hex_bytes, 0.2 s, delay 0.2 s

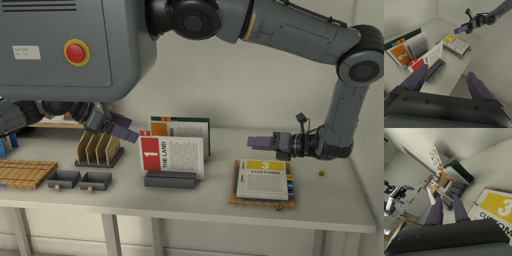R 168 528 1058, -86 17 49, 48 62 63, 27. L -189 435 981, 78 56 26, 32 0 -95, 94. Base. Camera 673, -2 41 91, 100 4 0

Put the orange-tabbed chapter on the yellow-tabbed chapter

8E484F8FE85070567EB5D800800800800800800000800800800
